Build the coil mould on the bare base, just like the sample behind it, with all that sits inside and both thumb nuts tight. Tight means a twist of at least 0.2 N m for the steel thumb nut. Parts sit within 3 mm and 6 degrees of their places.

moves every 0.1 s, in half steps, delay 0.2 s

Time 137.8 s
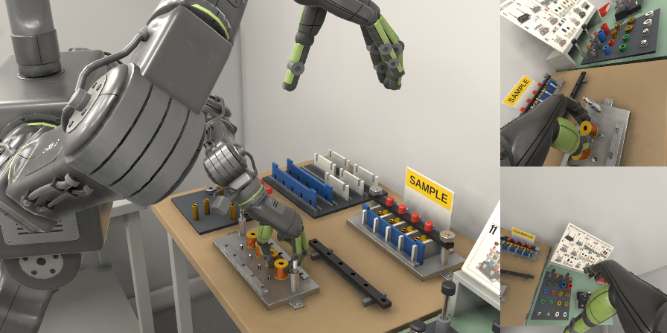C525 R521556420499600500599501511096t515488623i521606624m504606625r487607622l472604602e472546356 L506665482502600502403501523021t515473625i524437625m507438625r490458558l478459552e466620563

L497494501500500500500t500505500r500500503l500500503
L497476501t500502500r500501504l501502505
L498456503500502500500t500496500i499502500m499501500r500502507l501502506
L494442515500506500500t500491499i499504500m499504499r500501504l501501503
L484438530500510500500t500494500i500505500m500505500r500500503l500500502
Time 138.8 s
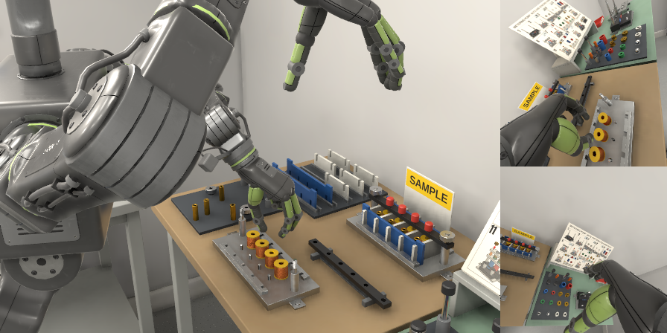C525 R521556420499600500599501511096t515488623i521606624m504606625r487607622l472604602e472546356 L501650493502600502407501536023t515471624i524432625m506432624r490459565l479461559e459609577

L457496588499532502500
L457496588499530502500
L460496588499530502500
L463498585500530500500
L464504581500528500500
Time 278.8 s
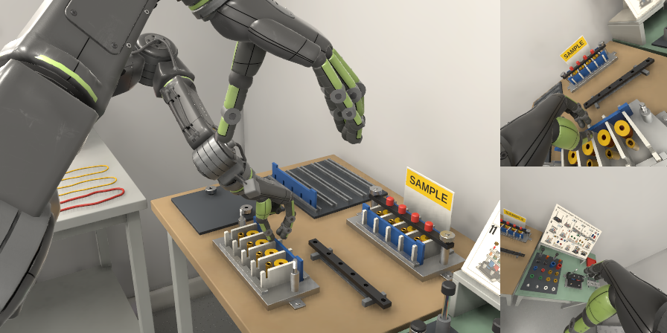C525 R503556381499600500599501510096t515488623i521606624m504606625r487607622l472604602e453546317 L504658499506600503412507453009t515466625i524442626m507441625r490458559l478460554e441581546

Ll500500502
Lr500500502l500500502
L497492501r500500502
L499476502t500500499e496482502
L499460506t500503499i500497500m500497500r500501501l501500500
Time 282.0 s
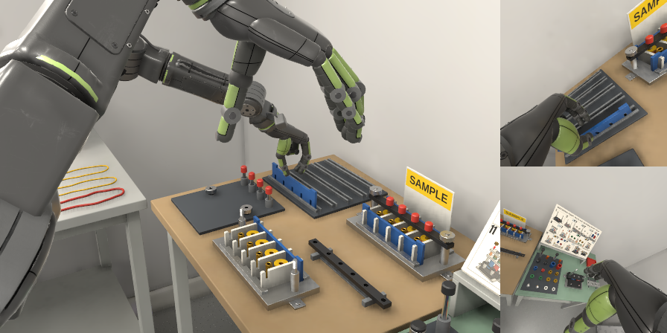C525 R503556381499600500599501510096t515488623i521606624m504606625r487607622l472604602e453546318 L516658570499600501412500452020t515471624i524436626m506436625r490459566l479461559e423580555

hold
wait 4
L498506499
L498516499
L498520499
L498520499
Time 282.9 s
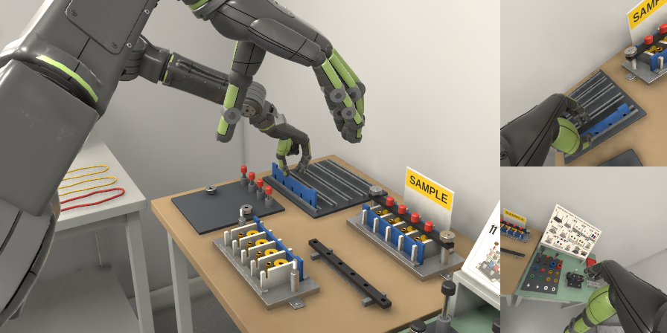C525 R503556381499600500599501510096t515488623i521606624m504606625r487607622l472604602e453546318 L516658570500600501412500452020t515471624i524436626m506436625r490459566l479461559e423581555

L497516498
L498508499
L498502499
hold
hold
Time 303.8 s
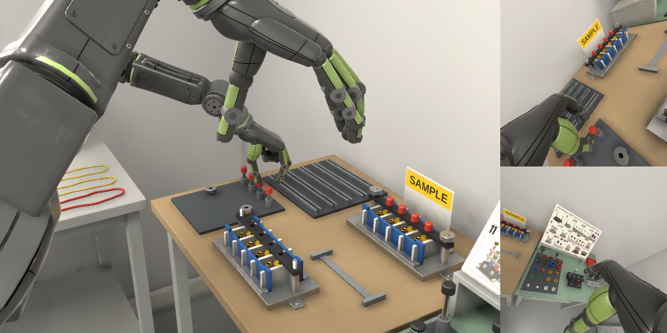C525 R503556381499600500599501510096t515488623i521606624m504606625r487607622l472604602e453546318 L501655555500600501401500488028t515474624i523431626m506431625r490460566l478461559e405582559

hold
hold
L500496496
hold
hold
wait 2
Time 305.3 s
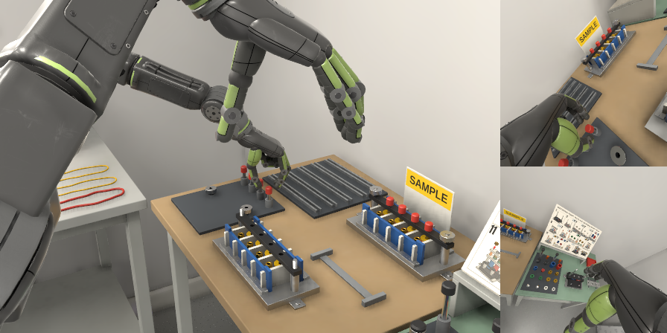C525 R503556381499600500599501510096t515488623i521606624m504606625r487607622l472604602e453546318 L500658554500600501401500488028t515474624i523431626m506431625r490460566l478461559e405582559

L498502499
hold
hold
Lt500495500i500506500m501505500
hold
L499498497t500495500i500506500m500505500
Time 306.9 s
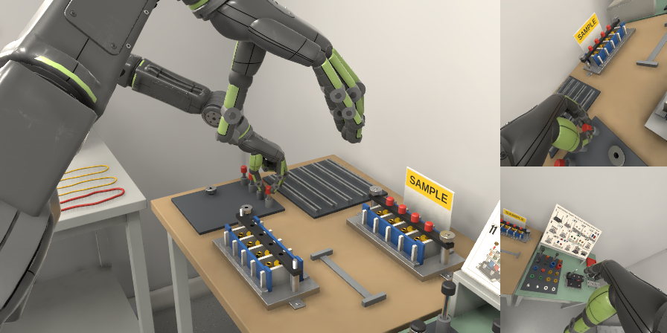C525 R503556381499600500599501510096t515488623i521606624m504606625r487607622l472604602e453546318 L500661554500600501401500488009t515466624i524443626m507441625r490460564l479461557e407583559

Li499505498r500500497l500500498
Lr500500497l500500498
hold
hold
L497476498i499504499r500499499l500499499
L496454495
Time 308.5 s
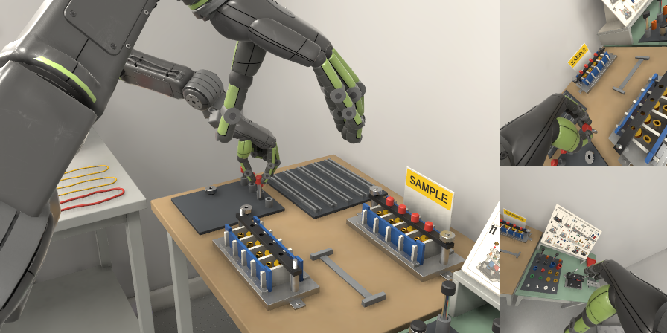C525 R503556381499600500599501510096t515488623i521606624m504606625r487607622l472604602e453546318 L495641527500600501401501488008t515466624i524444626m507441625r490459558l478459553e403581559

L488510446
L491520464
L495520481
L497516494
L498508499
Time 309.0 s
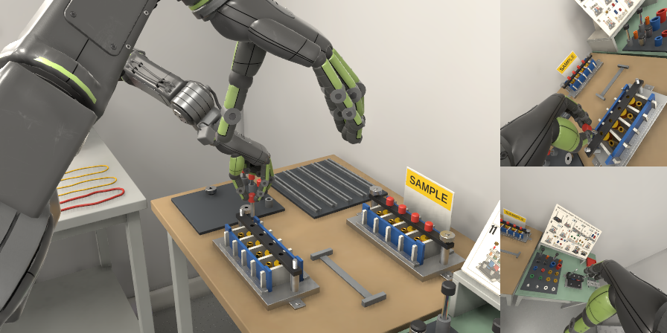C525 R503556381499600500599501510096t515488623i521606624m504606625r487607622l472604602e453546318 L492643510500600501401500488008t515466624i524444626m507441625r490459558l478459553e411580558

hold
hold
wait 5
L497498501
hold
hold
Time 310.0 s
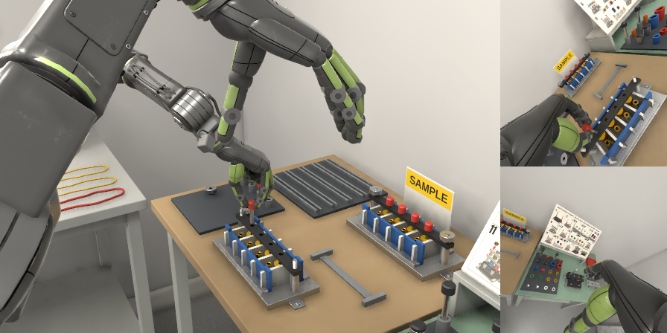C525 R503556381499600500599501510096t515488623i521606624m504606625r487607622l472604602e453546318 L492646509500600500401500488008t515466624i524444626m507441625r490459558l478459553e412581558

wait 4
L500502500503500499500
L500506500
L498508499501500498500t500494499m499504498r500499499l500500499
L498508499
L497510501
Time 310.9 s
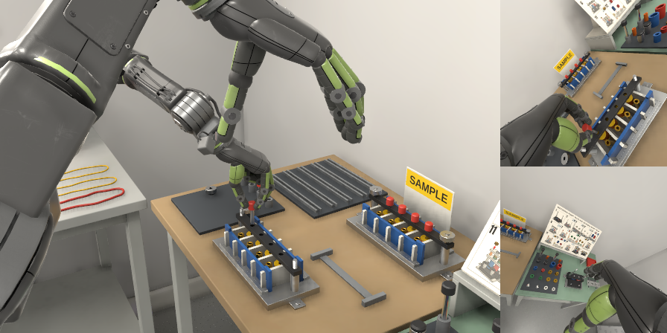C525 R503556381499600500599501510096t515488623i521606624m504606625r487607622l472604602e453546318 L492647509500600502401501488008t515466624i524444626m507441625r490459558l478459553e413581558

L497512501
L498516499
L498520499
L500520500
L500520500
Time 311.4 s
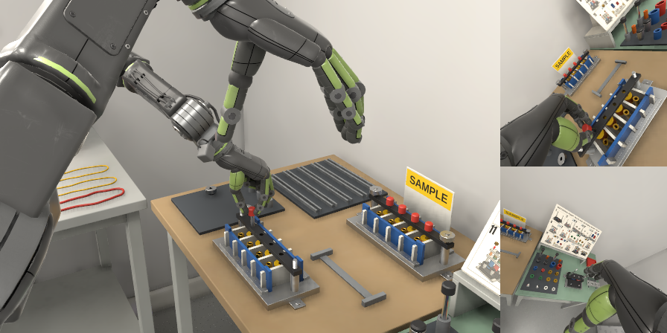C525 R503556381499600500599501510096t515488623i521606624m504606625r487607622l472604602e453546318 L492651509501600502401501488008t515466625i524444626m506442625r490458557l478459552e413582558

L498516499e509500496
L498512499e508496495
L498506499
hold
hold
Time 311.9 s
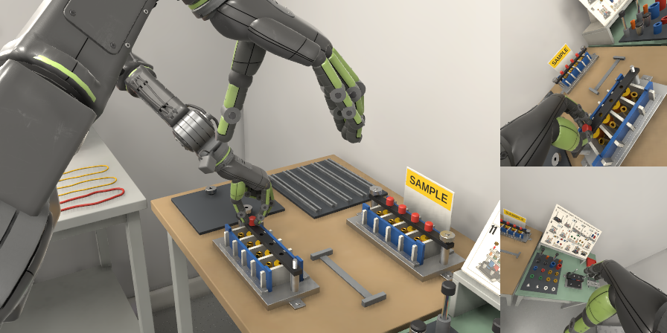C525 R503556381499600500599501510096t515488623i521606624m504606625r487607622l472604602e453546318 L492656510501600502401501488008t515466625i524444626m506442625r490458557l478459552e415582557

L498498499t500493498i499503499
hold
hold
hold
hold
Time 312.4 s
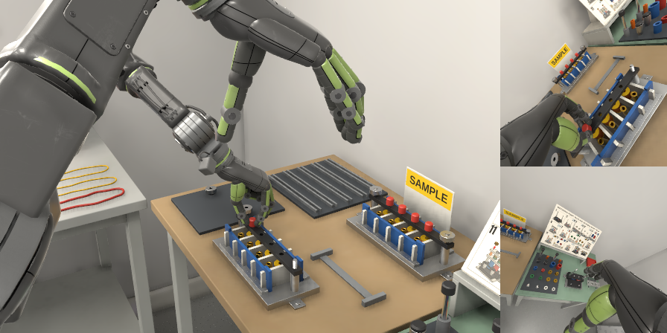C525 R503556381499600500599501510096t515488623i521606624m504606625r487607622l472604602e453546318 L492656510501600502401501488008t515466625i524444626m506442625r490458557l478459552e415583557

Lt500497499i500502499m500502499
Lt501500500i500501500m500501500
Lt500502500i500498500m500498500
Lt500504500i500495500m500495500
Lt500507500i501488500m500491500r500500502l500500502
L498494499t500505500i500490500m500494500l501502503
L497476501t500502500i500495500r500502506l501502505
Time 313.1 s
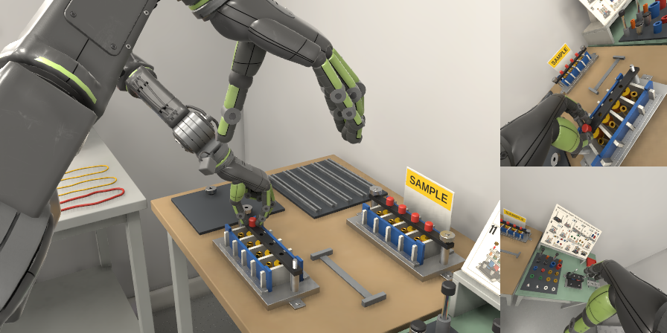C525 R503556381499600500599501510096t515488623i521606624m504606625r487607622l472604602e453546318 L492656510501600502401501488015t515469625i524441626m506438625r490458557l478459552e415583557

L498458508t500502500i499498500m500498500r500501504l500500503
L500454535r500499503l500500503
L503458565r500500502
L505472586r500500502l501501503
L506488599l501500502
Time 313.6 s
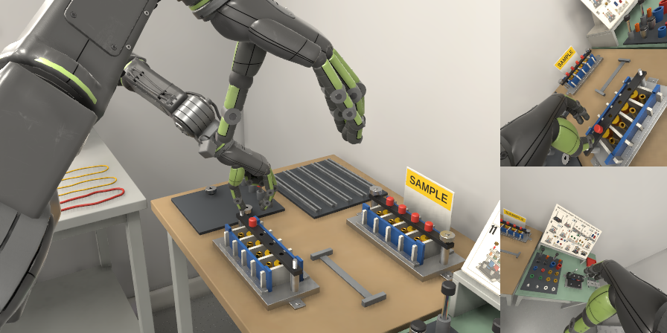C525 R503556381499600500599501510096t515488623i521606624m504606625r487607622l472604602e453546318 L492648515501600502401501488027t515474625i523432626m506432625r490458563l478460557e410581558

L506498604r500500502
L505502601r500501501
L505502598500500500500r500501501
L504506595
L505510586500500500500
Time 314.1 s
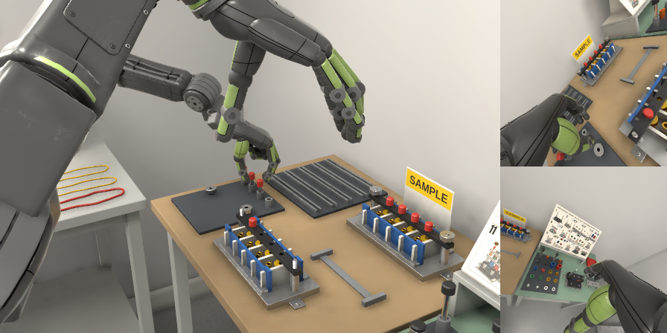C525 R503556381499600500599501510096t515488623i521606624m504606625r487607622l472604602e453546318 L494647542500600501401501488028t515475625i523432626m506432625r490459566l479461560e398583560

L503514574
L503522553
L503526534
L500522516
L498516503
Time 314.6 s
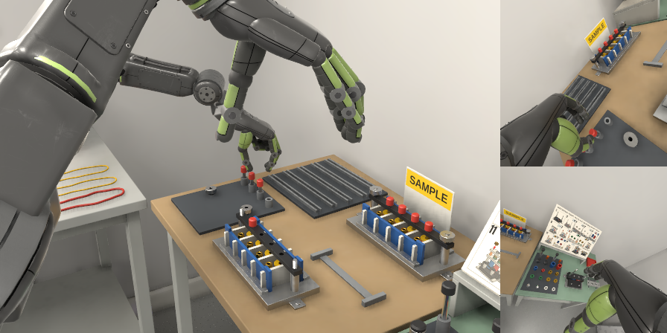C525 R503556381499600500599501510096t515488623i521606624m504606625r487607622l472604602e453546318 L495652563500600501401500488028t515475625i523432626m506432625r490460566l479461560e397584560

L497508498
hold
hold
hold
hold
hold
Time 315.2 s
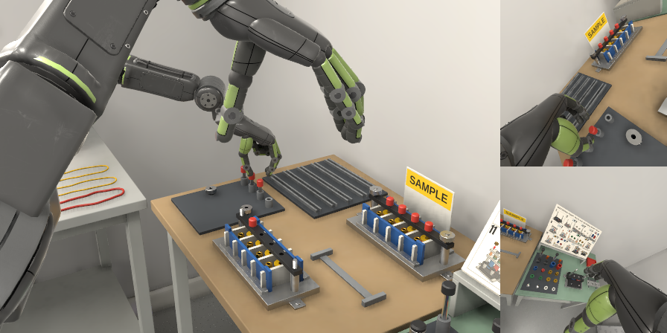C525 R503556381499600500599501510096t515488623i521606624m504606625r487607622l472604602e453546318 L495655564500600501401500488028t515475625i523432626m506432625r490460566l479461560e399584560

L499496497
hold
hold
hold
hold
hold
L498498496
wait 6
L498506499
L498514499
L497520498
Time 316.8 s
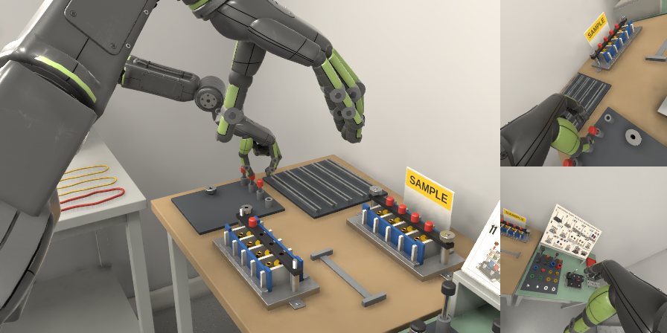C525 R503556381499600500599501510096t515488623i521606624m504606625r487607622l472604602e453546318 L496655564500600501401500488028t515475625i523432626m506432625r490460566l479461560e399584560

L499520497
L499514497
L498508499
L498504499
hold
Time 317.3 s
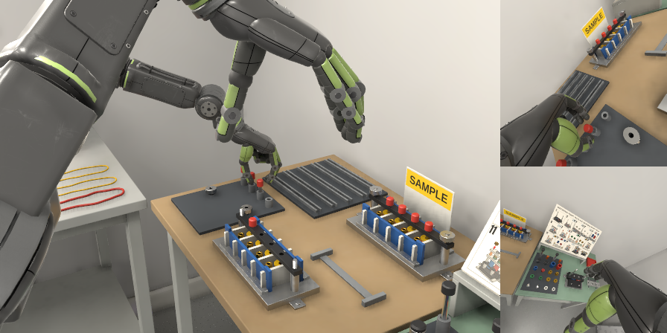C525 R503556381499600500599501510096t515488623i521606624m504606625r487607622l472604602e453546318 L496661564500600501401500488028t515475625i523432626m506432625r490460566l479461560e400585560

hold
Lt500494500i500507500m500505500
hold
Lt500494500i500507500m500505500
Lt500495500i500507500m500505500
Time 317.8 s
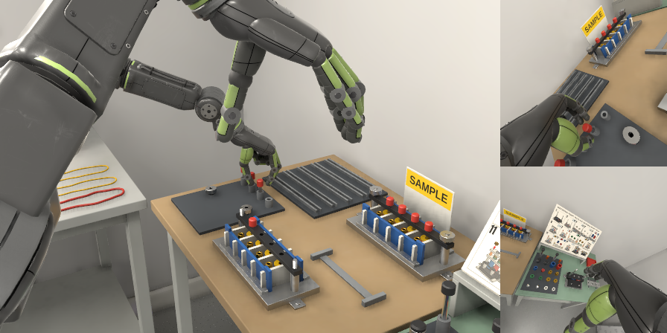C525 R503556381499600500599501510096t515488623i521606624m504606625r487607622l472604602e453546318 L496662564500600501401500488026t515474625i523433626m506433625r490460566l479461560e401585560

Lt500495500i500507500m500505500
Lt500495500i500507499m500505500
Lt500500499i500502499m500505500
Lm500503500
Lt501492498i499505499m500501499
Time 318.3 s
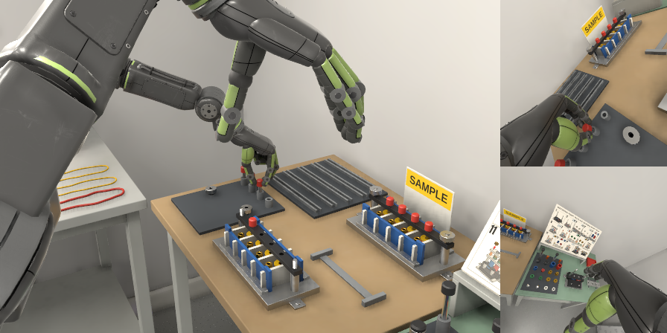C525 R503556381499600500599501510096t515488623i521606624m504606625r487607622l472604602e453546318 L496662564500600501401500488010t515467625i524443627m506441625r490460566l479461560e401585560

Lt501490498r500500497l500500497
Li499505499
Lm500502498r500500497
Li499506498m500503499r500500497l501499498
Lm500503499l501499498
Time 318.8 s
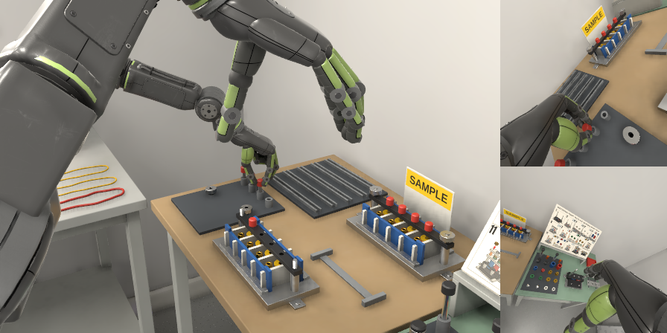C525 R503556381499600500599501510096t515488623i521606624m504606625r487607622l472604602e453546318 L496662564500600501401500488008t515466625i524444627m506441626r490460564l479461557e401585560

hold
Lr500499498l500500498
hold
L498494496
L498474496m500503498
L499452495
L498436476
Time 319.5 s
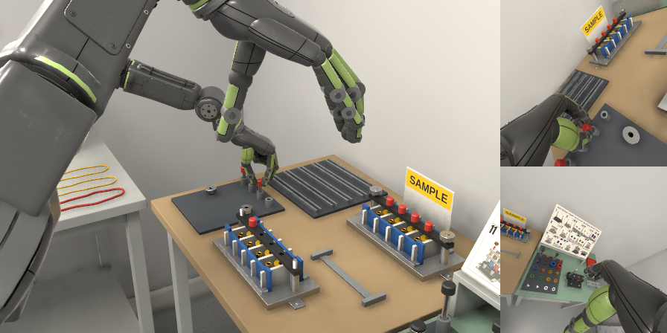C525 R503556381499600500599501510096t515488623i521606624m504606625r487607622l472604602e453546318 L495662564500600501401500488008t515466625i525444626m506441625r490459559l479460554e400585560

L498434452
L499446427
L498462408t501492498i498506498m500504499r500499499l500499499
L499474400t501491498
Re500500500 L499478395r500499499e526486499
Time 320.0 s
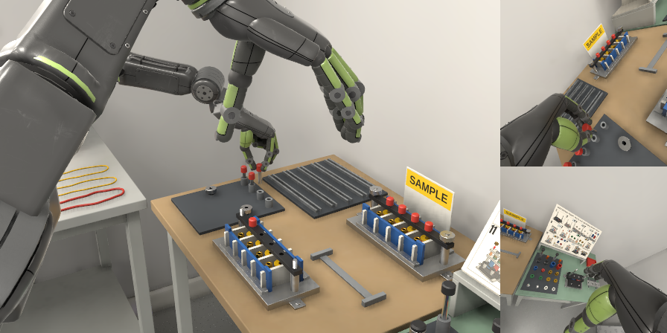C525 R503556381499600500599501510096t515488623i521606624m504606625r487607622l472604602e453546318 L495647555500600501401501488008t515466625i525444626m506441625r490459559l479460554e397584560

L499482392t502491498r500499499
L499480395501500498500
L498486394
L497488398
L499494407
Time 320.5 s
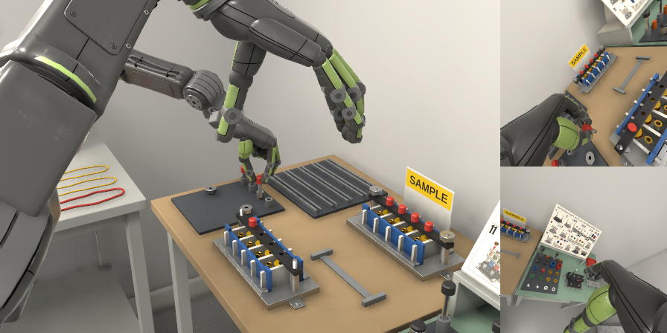C525 R503556381499600500599501510096t515488623i521606624m504606625r487607622l472604602e453546318 L496641527501600502401502488008t515466625i524444626m506442625r490457558l478459553e404581559

L500500418e562484486
L499510439e554488483
L499520458e539494488
L497522477e522502494
L498516492
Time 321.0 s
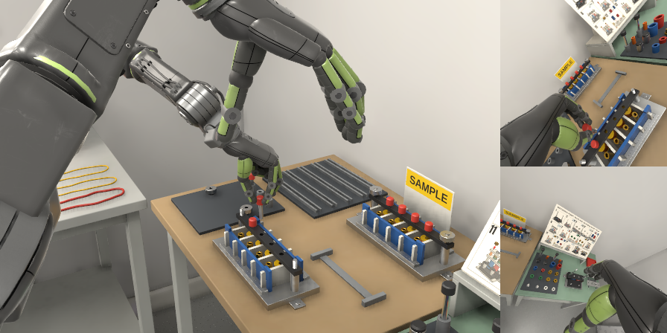C525 R503556381499600500599501510096t515488623i521606624m504606625r487607622l472604602e453546318 L496641503502600502401502488008t515466625i524444626m506442625r490457558l478459553e420577556

L496510500
L497502501
hold
hold
hold
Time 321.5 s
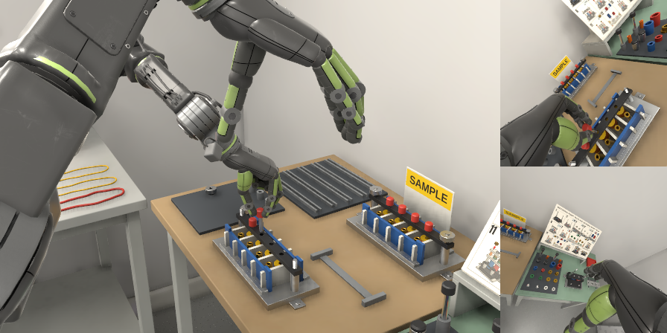C525 R503556381499600500599501510096t515488623i521606624m504606625r487607622l472604602e453546318 L496645500502600502401502488008t515466625i524444626m506442625r490457558l478459553e423578555

hold
hold
hold
hold
L497498501
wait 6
L500502500499500502500
L503504499495502504500
L503508499
L499510502
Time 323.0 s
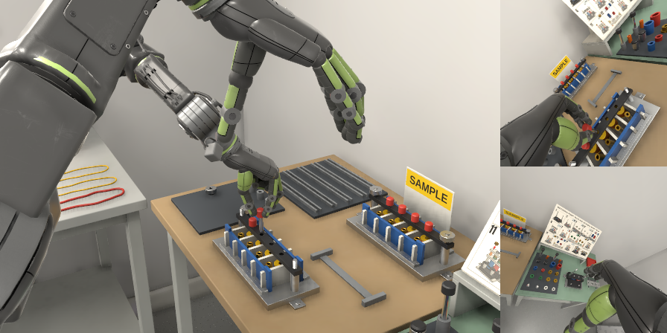C525 R503556381499600500599501510096t515488623i521606624m504606625r487607622l472604602e453546318 L496646501501600501401501488008t515466625i524444626m506442625r490457558l478459553e423578555

L497512501
L498512499
L498516499
L498518499
L498520499
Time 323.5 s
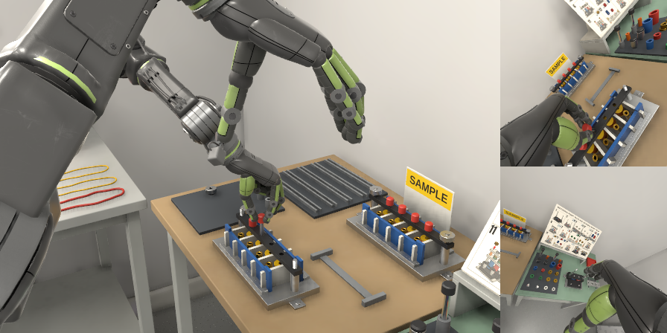C525 R503556381499600500599501510096t515488623i521606624m504606625r487607622l472604602e453546318 L497649501500600499401499489008t515466625i524444626m506442625r490457558l478459553e424579555

L498520499
L498516499
L498512499
hold
hold
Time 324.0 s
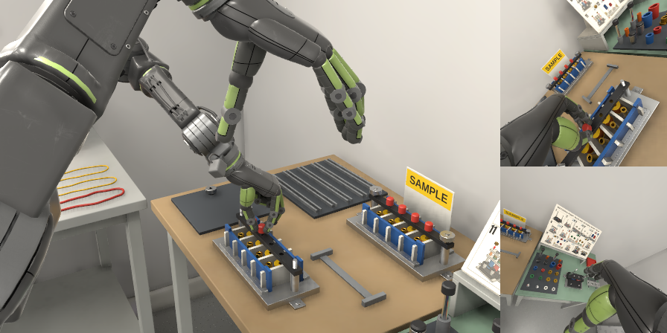C525 R503556381499600500599501510096t515488623i521606624m504606625r487607622l472604602e453546318 L497655501499600499401499489008t515466625i524444626m506442625r490457558l478459553e425582554

L498498499
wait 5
Lt500496499i499503499m500502499
Lt501500500i500501500m500501500
Lt500502500i500498500m500498500
L497498501502498501500t500504500i500496500m500495500
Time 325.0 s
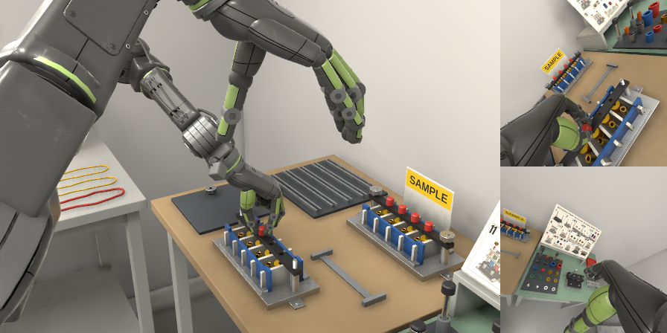C525 R503556381499600500599501510096t515488623i521606624m504606625r487607622l472604602e453546318 L497656501500600499401500489008t515466625i524444626m506442625r490457558l478459553e425582554

Lt500508499i501487499m500490500r500500502l500500502
L498494499500500500500t500506499i499489499m500492500
L498478499t500503499i499494499m500497500r500503504l501502503
L497460505t500502500i499498500m500499500r500502504l501502503
L495454532t500501500r499500503l500500503
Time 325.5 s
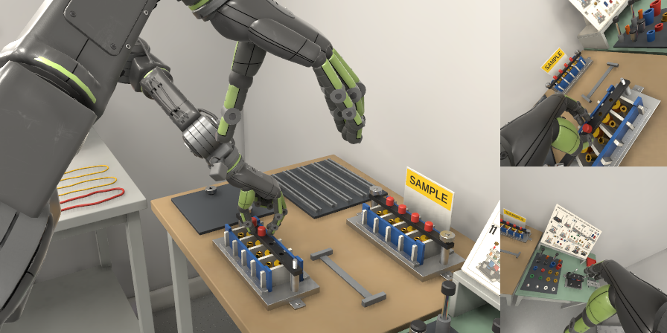C525 R503556381499600500599501510096t515488623i521606624m504606625r487607622l472604602e453546318 L497656501499600500401499488025t515473624i525434626m506433625r490457559l478459554e425582554

L494458561r500499503l500500503
L491472583r500500502
L490486592r500501502
L491496597501500498500
L490500599l500500501
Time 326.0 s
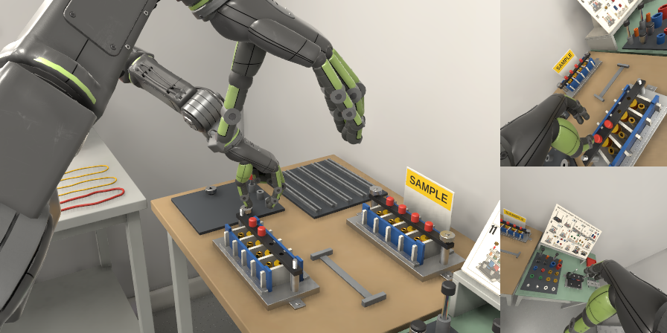C525 R503556381499600500599501510096t515488623i521606624m504606625r487607622l472604602e453546318 L496647510499600500401499488028t515475624i524432626m506432625r490459564l478460558e413580558

L490502599r500500501
L490502599
L491502597
L490502596
L491502594501500498500
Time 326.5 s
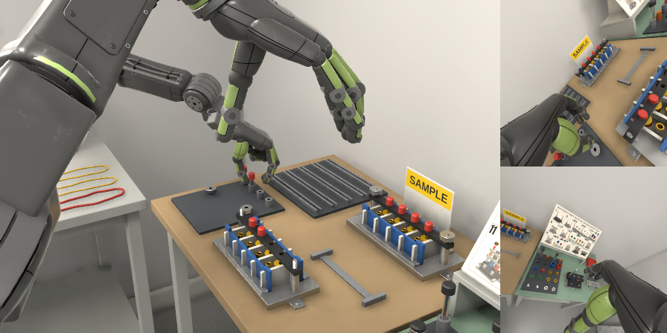C525 R503556381499600500599501510096t515488623i521606624m504606625r487607622l472604602e453546318 L494647538499600500401499488028t515475624i524432626m506432625r490460566l478461560e397583560

L491506590
L490512580503500499500
L492516568
L496520546
L496524530
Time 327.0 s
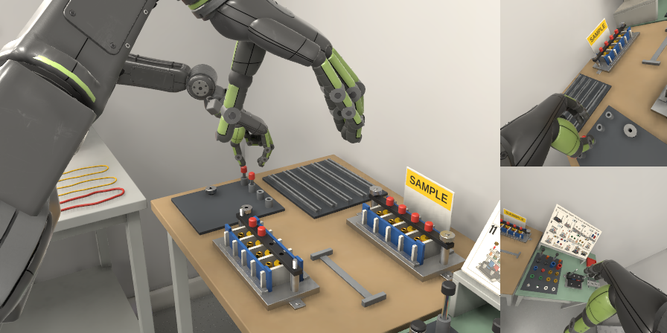C525 R503556381499600500599501510096t515488623i521606624m504606625r487607622l472604602e453546318 L491649566500600501401500488028t515475624i524432626m506432625r490460566l478461560e393584560

L496522514
L499516502
L499506497
hold
hold
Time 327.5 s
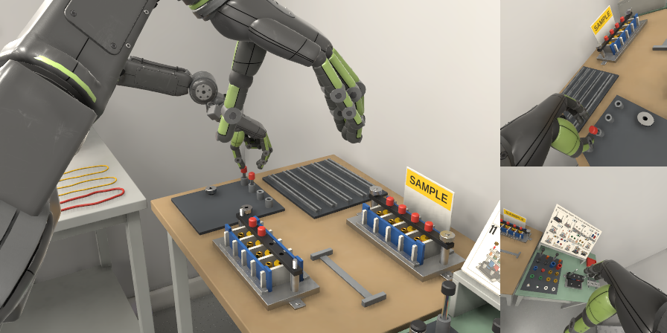C525 R503556381499600500599501510096t515488623i521606624m504606625r487607622l472604602e453546318 L490655574499600501401500488028t515475624i524432626m506432625r490460566l478461560e395585560

hold
hold
hold
L498496496
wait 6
L499506497
L499514497500498500500
L498520499
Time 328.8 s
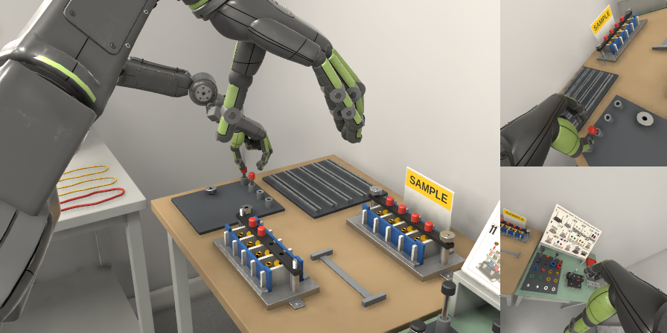C525 R503556381499600500599501510096t515488623i521606624m504606625r487607622l472604602e453546318 L490656574500600501401500488028t515475624i524432626m506432625r490460566l478461560e395585560

L498518499
L497514498
L498508499
L498502499
hold
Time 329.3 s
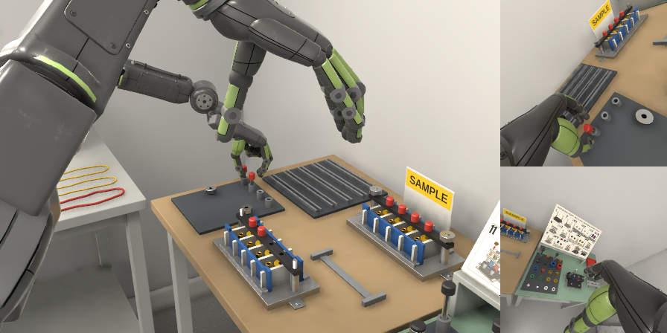C525 R503556381499600500599501510096t515488623i521606624m504606625r487607622l472604602e453546318 L490661574499600501401500488028t515475624i524432626m506432625r490460566l478461560e397585560

hold
L499498497t500495500i500506500m500505500
hold
Li500507500m500505500
Lt500496500i500507500m500505500
Li500506500m500505500
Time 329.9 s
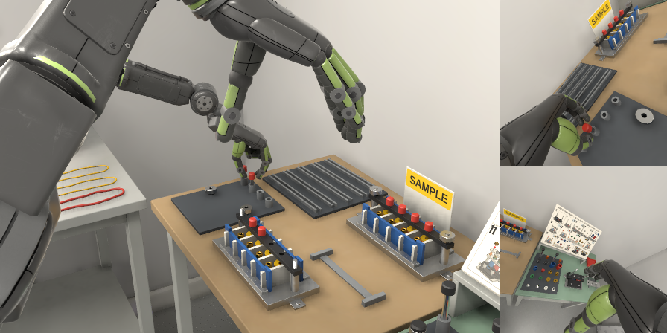C525 R503556381499600500599501510096t515488623i521606624m504606625r487607622l472604602e453546318 L490662574499600501401500488020t515471624i524436626m506436625r490460566l478461560e397585560

Lt500496500i500507499m500505500
Lt500496500i500507499m500505500
Lt500501500i500501500m500506500
Lt500497499i499502499m500501499
Lt501492498i499504498m500502498r500500499l501500499
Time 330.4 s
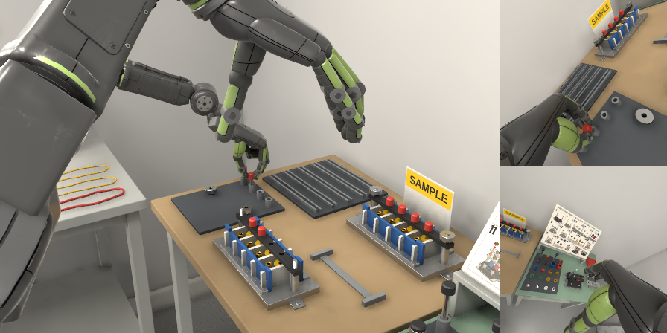C525 R503556381499600500599501510096t515488623i521606624m504606625r487607622l472604602e453546318 L490662574500600501401500488009t515468625i524444626m506443626r490460566l478461560e397585560

Lm500500499r500500497l501500497
Li499503499m500502499
Lt501494498r500500497l500500497
Li499504499r500500497l500500498
hold
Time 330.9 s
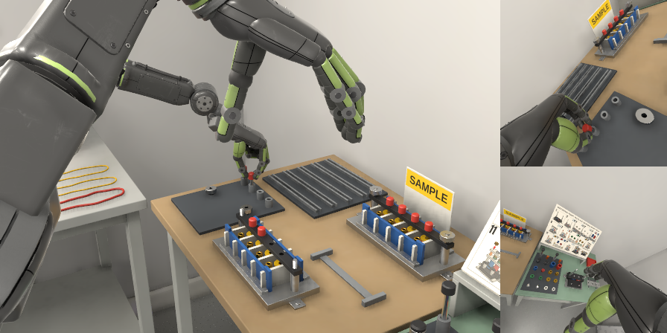C525 R503556381499600500599501510096t515488623i521606624m504606625r487607622l472604602e453546318 L490662574499600501401500488009t515468625i524444626m506443625r490460563l479461557e397585560

Lr500499498l500499498
hold
Lr500499498
Lt501493499
L497486498
L497464498l500500499
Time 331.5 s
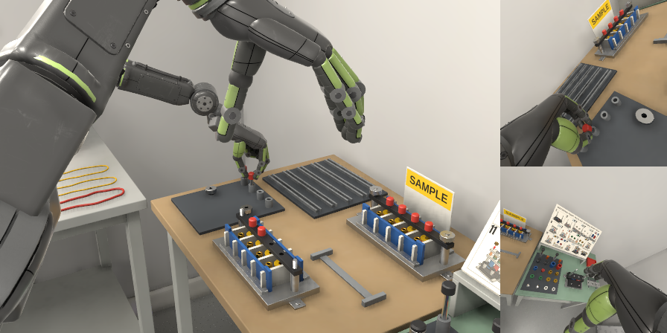C525 R503556381499600500599501510096t515488623i521606624m504606625r487607622l472604602e453546318 L491662574500600501401500488009t515468624i524444626m506443625r490459560l478460554e397585560

L498444487t501493498
L501436468r500499499
L506440443i499505498m500503498
L509456422t501493498
L511470407t501492498
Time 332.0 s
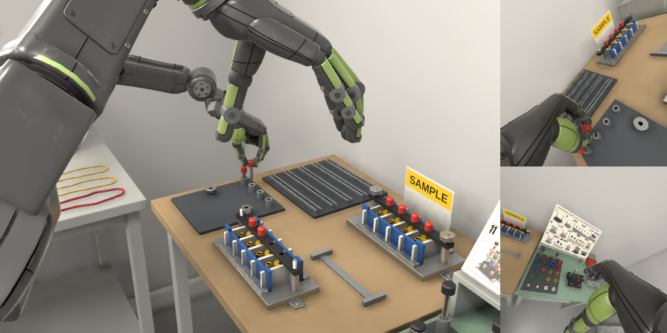C525 R503556381499600500599501510096t515488623i521606624m504606625r487607622l472604602e453546318 L491650569500600501401500487009t515467624i524444626m506443625r490458559l478460553e393584560

L512480400r500500499l500499499
L511484399
L510486397
L512486398
L512488398e550490497
